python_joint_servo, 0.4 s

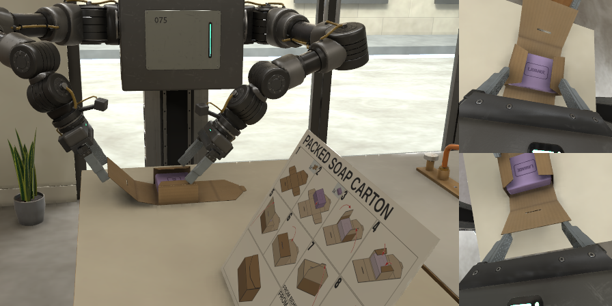R joints 97 50 -107 106 -52 18 -121, 505 -230 76, -2 51 -86, 100 3 0, 101. L joints 90 22 -107 102 -32 4 -98, 505 -33 63, 0 -68 -74, -100 -3 3, 101. Torso joints 626. Base. Camera 1811 -188 550, -93 18 -32, 19 98 2
right.servo_j([1.693, 0.872, -1.870, 1.853, -0.906, 0.322, -2.119])
right.gripper.move(0.101)
left.servo_j([1.566, 0.380, -1.860, 1.775, -0.557, 0.078, -1.703])
left.gripper.move(0.101)
torso.move(0.626)
base.move(0.000, 0.000, 0.000)

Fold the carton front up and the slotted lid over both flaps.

right.servo_j([1.705, 0.810, -1.827, 1.899, -0.841, 0.322, -1.989])
left.servo_j([1.565, 0.377, -1.861, 1.769, -0.559, 0.085, -1.703])
left.gripper.move(0.102)
torso.move(0.624)
